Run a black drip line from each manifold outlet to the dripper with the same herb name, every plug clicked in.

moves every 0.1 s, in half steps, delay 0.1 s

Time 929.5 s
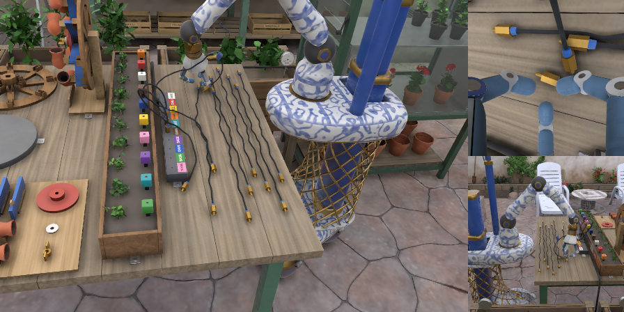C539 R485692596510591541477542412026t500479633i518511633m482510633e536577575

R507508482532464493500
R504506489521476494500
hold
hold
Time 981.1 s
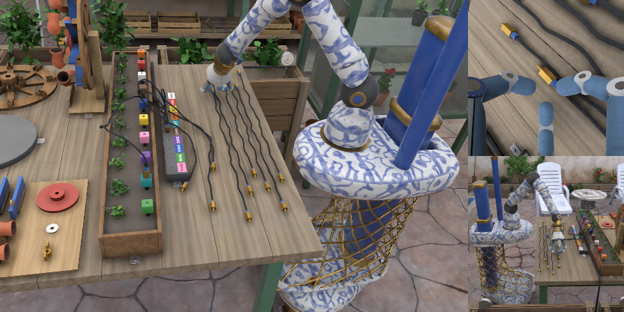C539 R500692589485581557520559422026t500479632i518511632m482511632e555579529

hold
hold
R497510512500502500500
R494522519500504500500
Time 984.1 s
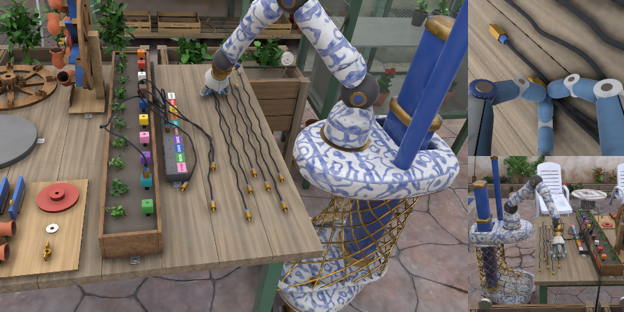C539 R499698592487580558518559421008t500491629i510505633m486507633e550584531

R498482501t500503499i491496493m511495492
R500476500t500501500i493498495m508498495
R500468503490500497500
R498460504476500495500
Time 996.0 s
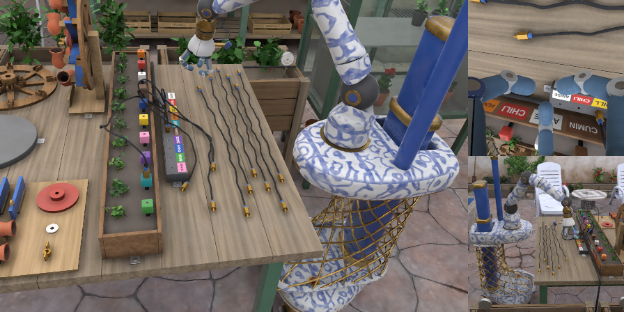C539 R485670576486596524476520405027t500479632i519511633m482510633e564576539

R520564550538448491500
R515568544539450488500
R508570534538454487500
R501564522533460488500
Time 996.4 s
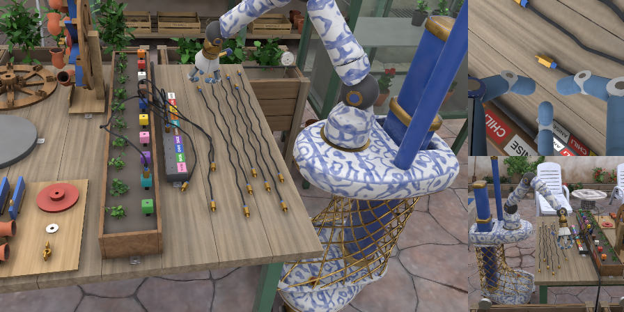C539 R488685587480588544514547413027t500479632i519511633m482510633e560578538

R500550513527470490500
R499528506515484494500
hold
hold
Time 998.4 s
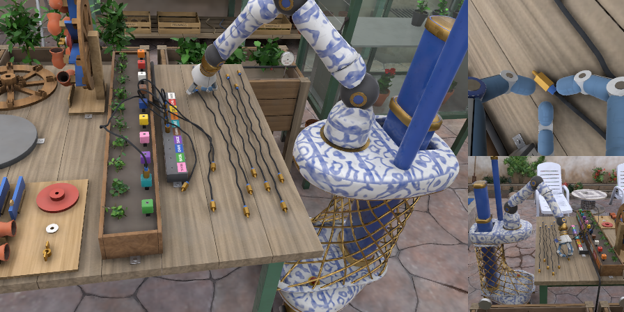C539 R484695590474581553535559427027t500479632i519511633m482510633e549586531

R491514512500496500500
R493516510
R496516505499498498500
hold
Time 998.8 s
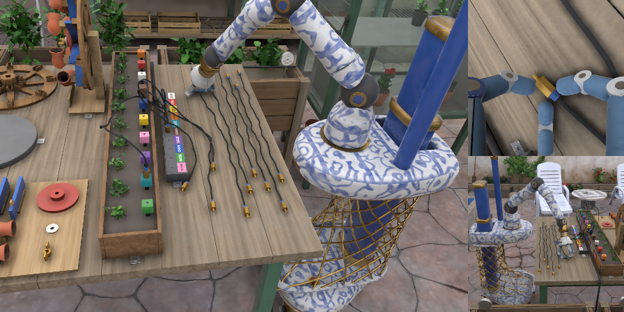C539 R482698592474581553536559428027t500479632i519511633m482510633e547588532

hold
hold
Rt500506500i496498500m505499500
hold
Rt500505500i496498500m505498500
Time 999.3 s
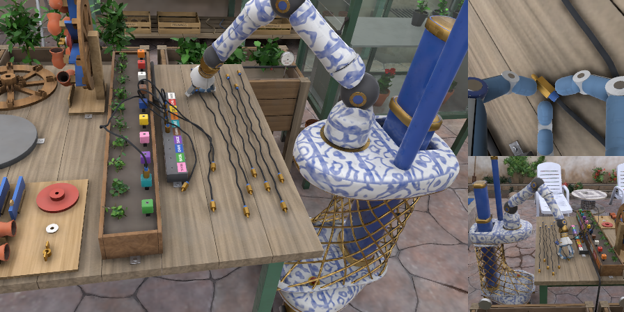C539 R482699592474581552537558428022t500482633i517509632m483509633e547588533

Rt500504500i496498500m505498500
Rt500504500i496498500m505498500
Rt500499500i500501500m501500500
Rt500502498i496498497m504498497
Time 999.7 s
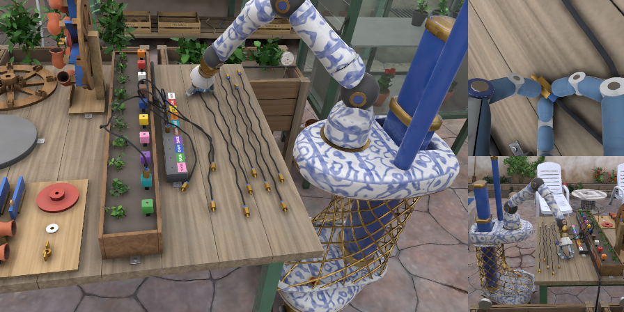C539 R482698592474581552537559428014t500486633i514507633m487507633e547588533

Ri495498496m505498496
R500496500t500503499
R500486500i495498498
R500478500m505498498
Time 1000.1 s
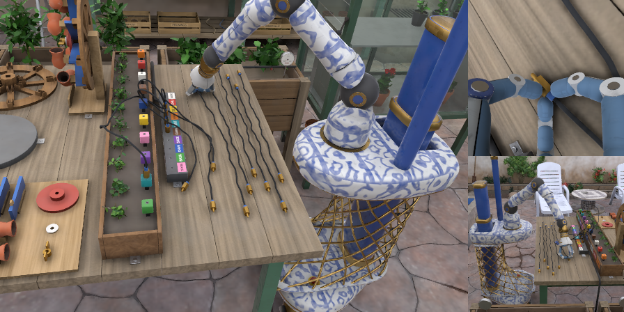C539 R482698592474581552537558428011t500487631i513507631m488506632e547588533

R501472502497500500500t500501499i495498497m505498497
R500464503487500492500t500502499i494497497m506498497
R496456505473502488500i494497496m507497496
R498452507465502484500t500503498i493497495m507497495
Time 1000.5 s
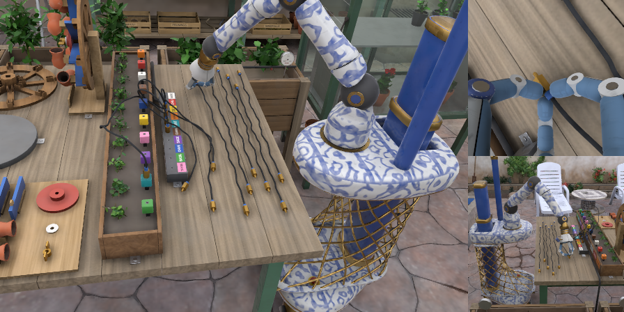C539 R482691592477585547539552424010t500488631i513506632m489506632e552585538

R500456503465498484500i492497494m508496494
R499472498477498490500i491496494m509496494
Rt500503498m510496493
Rt500504498i490495493m510496492
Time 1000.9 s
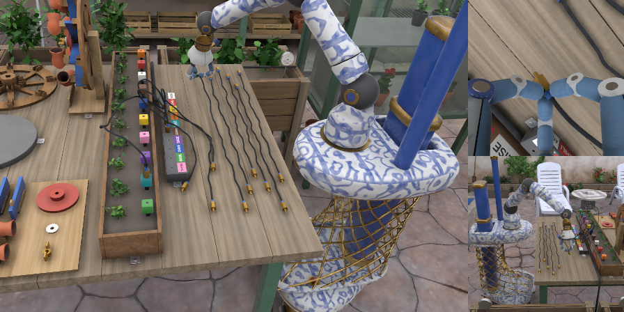C539 R482684592486594530543533416010t500488630i513506632m489505632e559586551

hold
R499498498498504501500t500503499
R493492480491522504500
R486484461484542509500m511496492
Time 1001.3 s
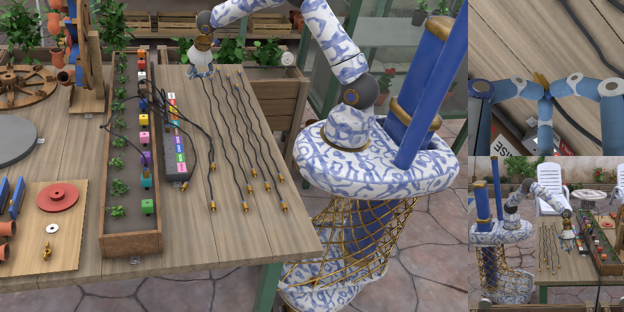C539 R482684592486595529540532414010t500488630i513506632m489505632e559586551

R480478450480558510500i489496492
R478476444477564510500
R478476441476566511500
R478476441477568512500
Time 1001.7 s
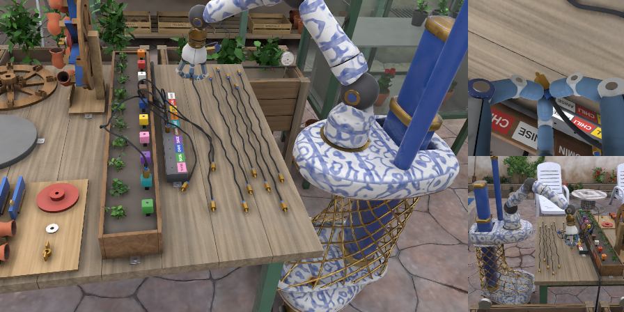C539 R478679580489598519496518402009t500488631i513506632m489505632e556586547

R478476441477568512500
R477478442476566511500
R471484444476566511500t500503499
R465494446476568508500
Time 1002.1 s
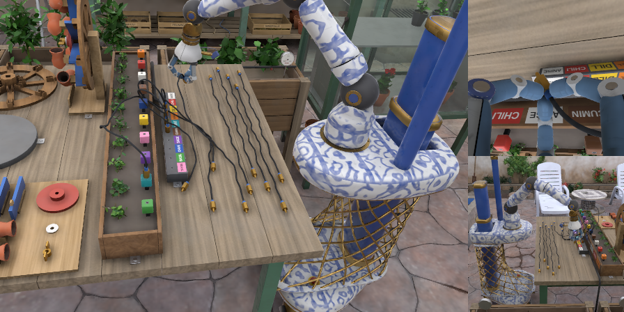C539 R473674566487599507447499415009t500488631i513506632m489505632e555585542

R455510454476566505500
R448522461476560505500
R451528472482550503500
R460528483487536502500t500507496i489495494m510494493
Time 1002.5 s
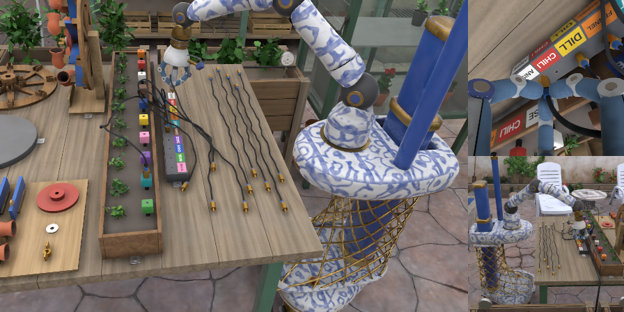C539 R463677556485599497414485451009t500488632i512506631m490506632e548589539

R477518492493518500500
Ri489495493
R500500500498500501500
hold
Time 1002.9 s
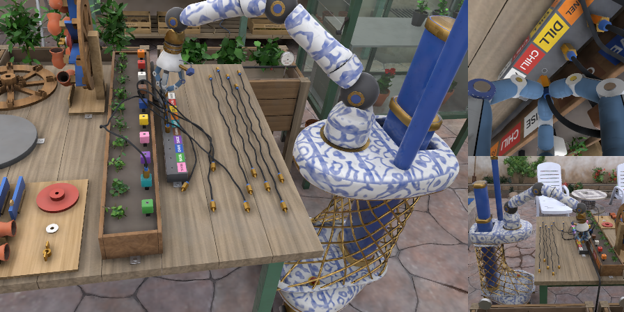C539 R459680554484599494409483462009t500488632i512506632m490506632e544595539

hold
hold
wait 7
R500502500
R497506500496500501500
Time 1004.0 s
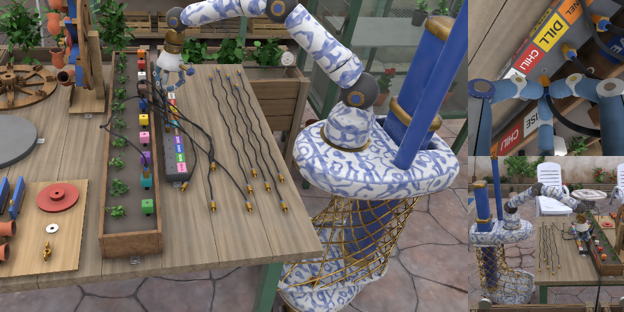C539 R459680554484598494409483462009t500488632i512506632m490506632e544595539

R497508500492500503500
R496508501494500502500
R497508500496500501500
R497510500497500502500
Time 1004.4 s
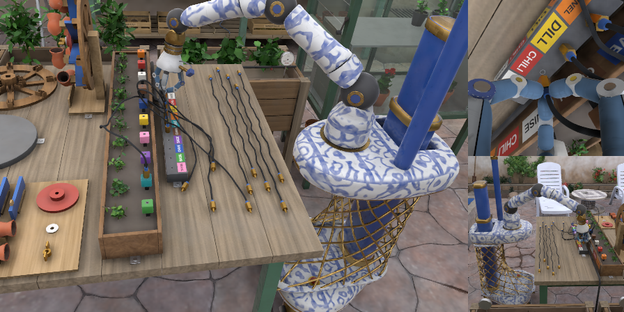C539 R458682554483598489409480463009t500488632i512506632m490506632e544596541

R500510500497500502500
R500508500
R500506500
R500506500
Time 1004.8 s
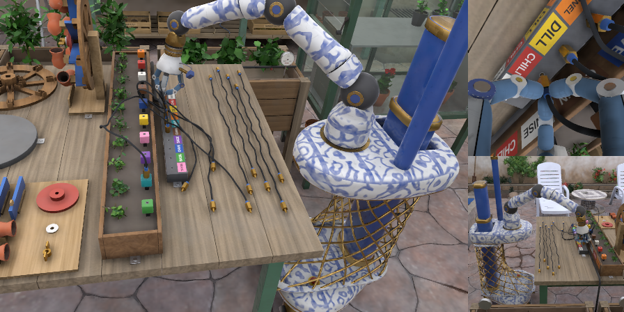C539 R458684554482598487409478463009t500488632i512506632m490506632e544597542

R500506500
R500506500
R500508500
R500500500
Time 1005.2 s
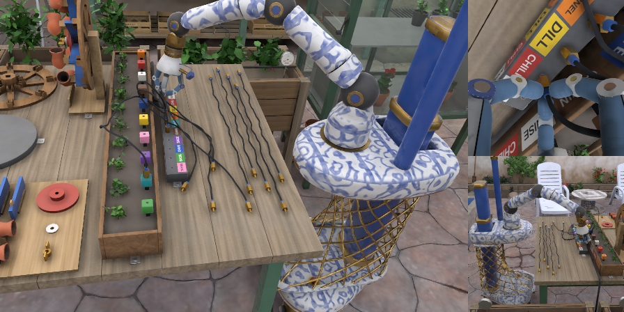C539 R458685554482597487410478463009t500488632i511506632m490506632e543598542

R500498500
hold
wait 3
R500506500t500510493i486492489m514492489
R500514500t500517487i477487479m523487478
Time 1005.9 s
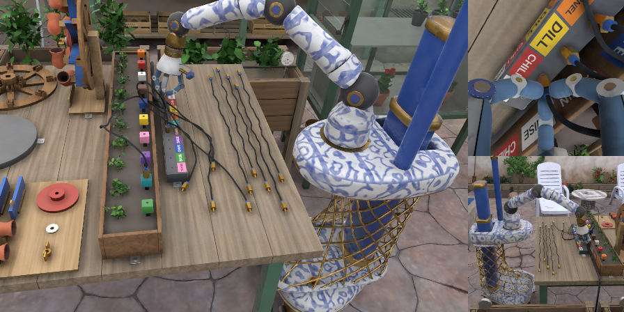C539 R458684554482598487409478463009t500488632i511506632m490506632e543598542

R500520500t500523480i471484467m529484467
R500524500
R500526500m529483466
R502532499
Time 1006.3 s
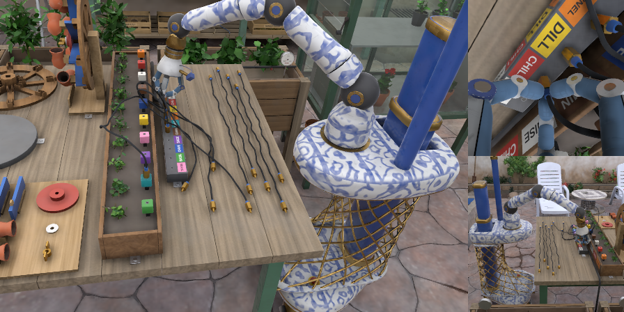C539 R458686554481597487410478463009t500489631i512507632m490507632e543598543

R502536499
R502538499
R502534499
hold
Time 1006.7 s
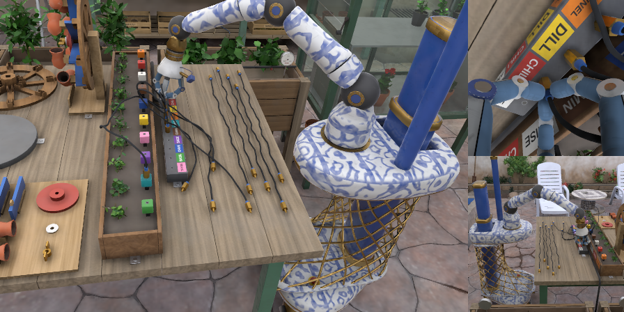C539 R458687554481597487410477463009t500490630i512507632m489506632e543598543

hold
R500516500t500519485i472484471m528484471
R500500500t500508493i483490485m516491485
R500494500t500495500i499500497m500500497
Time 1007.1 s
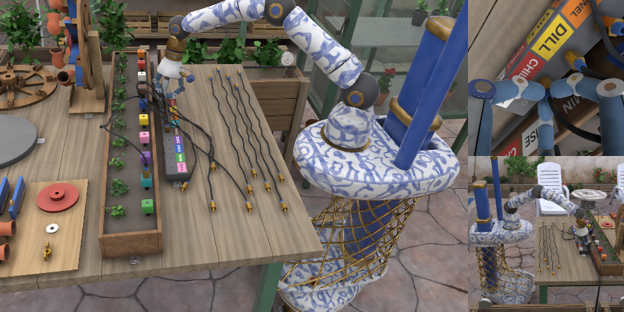C539 R458687554481597487410478463009t500490631i512506633m489506632e543598543

R503490500t500490502i506504500m493505500
R507484502t500489502i507506500m491506501
R510482503t500493502i508506501m493505502
R516480505i506504501m497502501
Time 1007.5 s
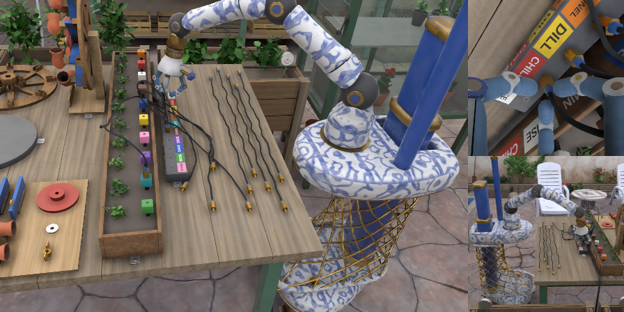C539 R459685555482598488410478463024t500479633i516510632m483510632e544597543

R524476509i505502501
R532466513t500501500
R538458514502500499500i499499500m500499500
R547454520507492500500i497498500
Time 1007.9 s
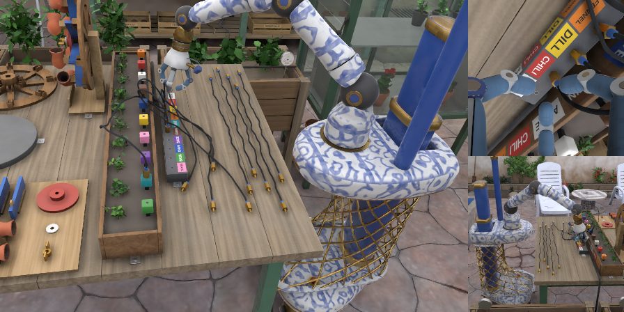C539 R464679557482598488410478463029t500479633i521512633m481511633e548592543

R553456528515480496500
R554474552526462491500
R554496575535448486500
R550516590540442483500
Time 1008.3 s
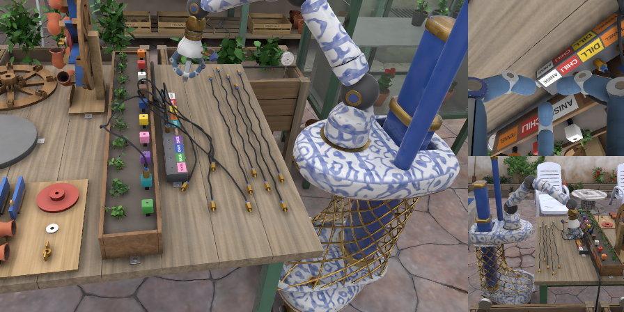C539 R476672567486599499419488443026t500479633i519511633m481510633e557583542

R548526597543440480500
R546530598544438479500
R544530599544438479500
R546532598544438479500
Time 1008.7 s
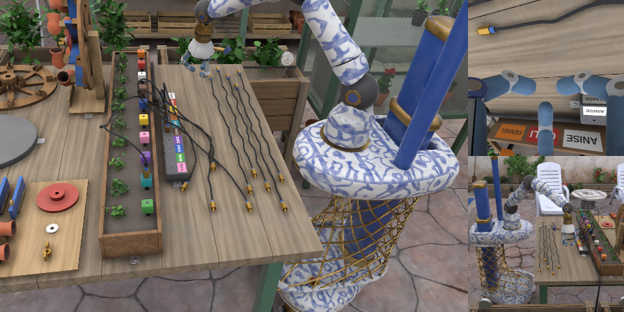C539 R486677589494596526454520414026t500479633i518510633m481510633e558582543

R545534596544438479500
R537542582542444479500
R526552565536452481500
R513556540527464482500
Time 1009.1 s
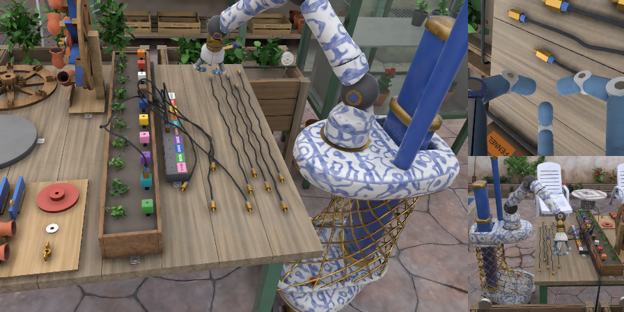C539 R495685609490585551498551414026t500479633i518510633m481510633e558583544

R503550520518478487500
R499532508510488493500
hold
hold
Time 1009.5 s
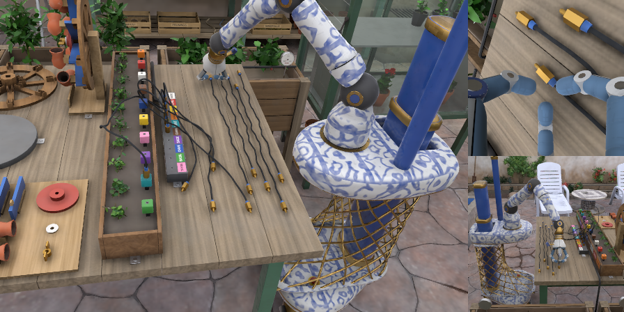C539 R496693614489580559515560421026t500479633i518510633m481510633e551588542

hold
R496502515486504498500
R497506530471508494500
R498514531469506496500
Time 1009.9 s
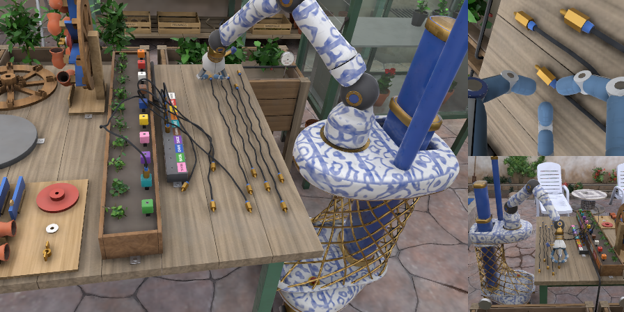C539 R495694616491584553514554417026t500479633i518510633m481510633e552589545

R493518520476502498500
R475512506489488498500
R460504497500478500500
R475498486512482503500
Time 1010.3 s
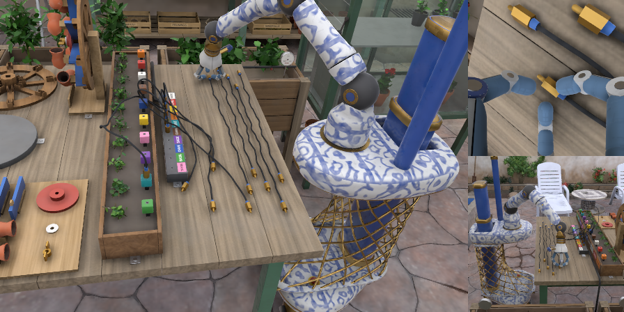C539 R492697619492591541519541411026t500479633i518510633m481510633e556596558

R500494480525492506500
R513490480526498508500
R512492483522500506500
R507496492512502503500
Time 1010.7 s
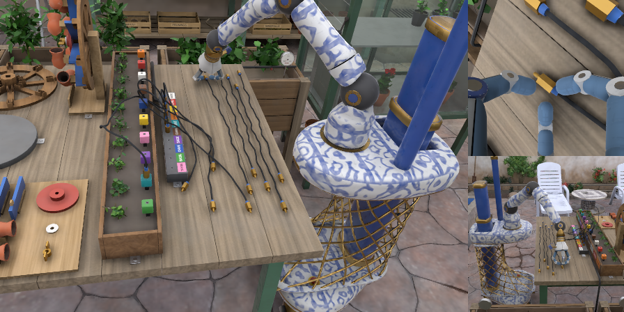C539 R491696615485583554522556420026t500479633i518510633m481510633e552591549

hold
hold
R500504503502494499500
R498510507502488499500
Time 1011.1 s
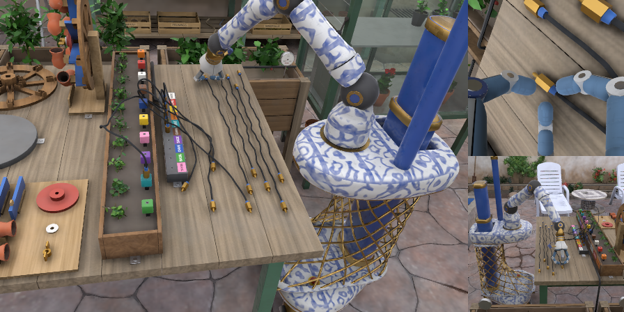C539 R492695615485581557521559422026t500479633i518510633m481510633e550590544

R497516510500488500500
R499518508500492500500
R500512503500496500500
hold
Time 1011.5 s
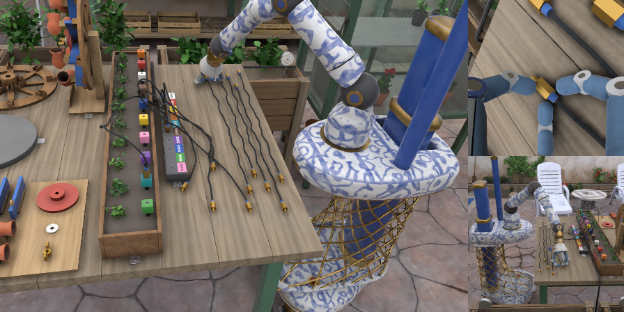C539 R491698616481581556527559424026t500479633i518510633m482509632e549592545

Rm500502500
hold
R498502501t500502500i497500500m503501501
R500500503t500505500i495499500m504499501
Rm504499501
R501500502t500505500i496498500m505498500
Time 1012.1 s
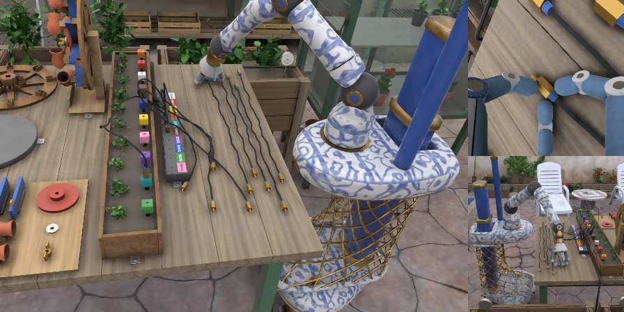C539 R491698616480581556527559424022t500482633i516509633m483509633e550592546

R500500500t500504500i496498500m505498500
Rt500504500i496498500m505498500
R500502500t500501499i498499498m503499498
Rt500502497i496498496m504498496
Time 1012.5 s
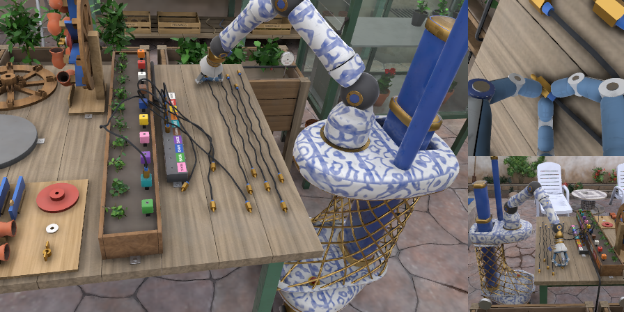C539 R491698616480581556527559424012t500487633i513507633m488507634e550592546

hold
R500494500t500502499
R500484500i495498497m505498497
R500476500t500502500i494498497m506498497
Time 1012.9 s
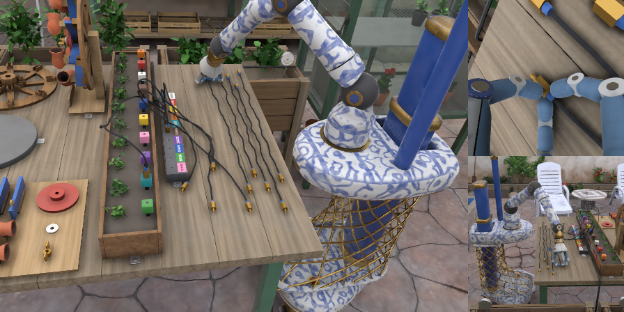C539 R491698616480581556527559424011t500488631i513507632m488506632e550592545

R501472502497500500500i494497496m507498496
R500466503484500495500t500503499i493497496m507497496
R499456506472500489500t500503498i492496495m508497495
R499452506463500488500t500504498
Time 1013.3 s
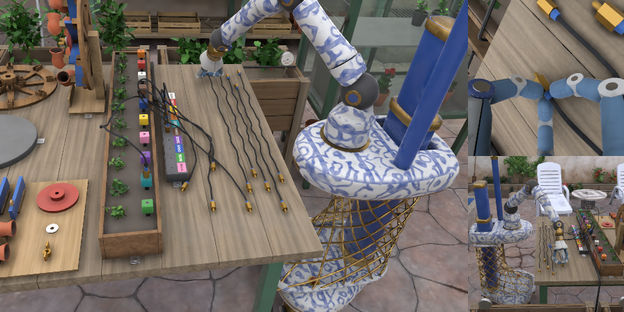C539 R491692616482584552528555421010t500488631i512506632m488506632e555589550

R497456502464500489500i491496494m509496494
R498472501476500495500t500504498i490495493m510495493
Rt500504497i489495492m511495492
R500498500497500500500
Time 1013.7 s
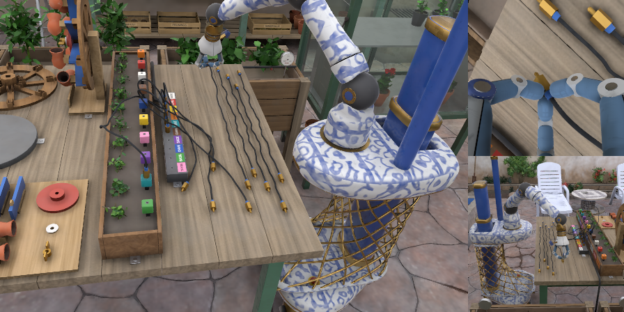C539 R491684617489594532532534411010t500489631i512506632m488506632e563591561

hold
Rt500504498
Rt500503499
hold
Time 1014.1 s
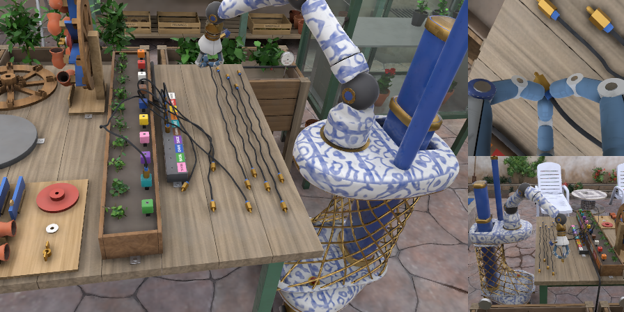C539 R491684617489595531532533411009t500489630i512506632m488506632e563592561

R499498496500502500500
R491486474494518505500
R482474449486538511500
R474460425478556514500
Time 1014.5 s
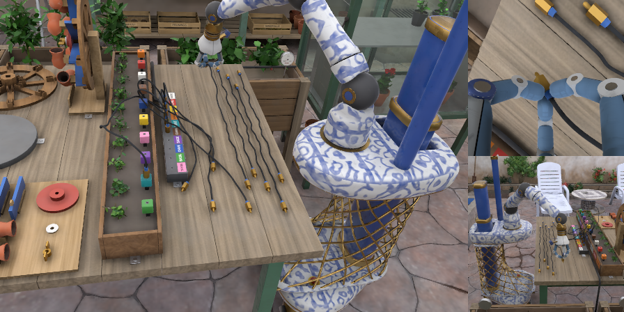C539 R490683614489595529526531409009t500489630i512506632m488506632e562591560

R469454408475568516500
R467454402473574518500
R464458402470574517500
R457472410471572514500
